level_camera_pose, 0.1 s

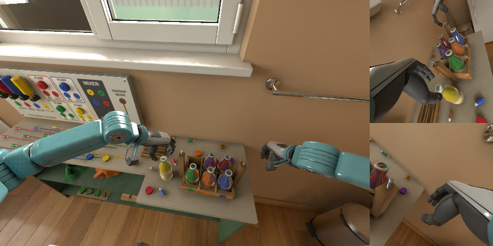R 317 487 290, 0 100 0, 14 -1 99, 35, tips 15 22 124, 21 72 125, 4 72 125. L -84 461 308, 0 100 0, -84 0 -55, 45, tips 15 -17 124, 21 -77 125, 4 -77 125. Base. Camera 640, 0 69 72, 100 0 0
R579622323500600500514499599035t500500500i500500500m500500500 L479615327500600500416500445045t500500500i500500500m500500500 B500500500

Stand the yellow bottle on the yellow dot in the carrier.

R579622323500600500514499599036 L479620327500600500416500445045
